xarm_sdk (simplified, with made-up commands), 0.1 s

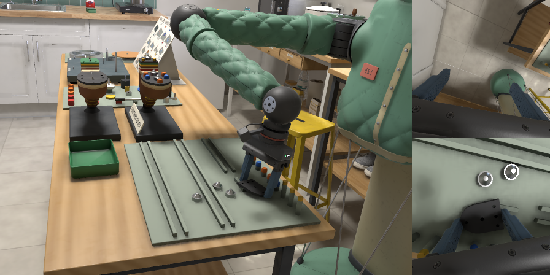R 614 88 827, 18 -3 -98, 26 -96 8, 71. L 564 563 1156, 0 0 -100, 0 -100 0, 110. Base. Camera 1142 788 1306, -44 -81 -39, -89 45 7
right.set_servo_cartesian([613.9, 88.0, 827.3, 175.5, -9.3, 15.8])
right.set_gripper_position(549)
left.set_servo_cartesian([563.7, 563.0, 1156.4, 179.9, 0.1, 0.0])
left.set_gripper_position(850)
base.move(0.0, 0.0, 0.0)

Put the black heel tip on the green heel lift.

right.set_servo_cartesian([614.3, 87.7, 839.8, 175.5, -9.3, 15.8])
right.set_gripper_position(498)
left.set_servo_cartesian([563.7, 562.9, 1156.5, 179.9, 0.1, 0.0])
base.move(0.0, 0.1, 0.0)
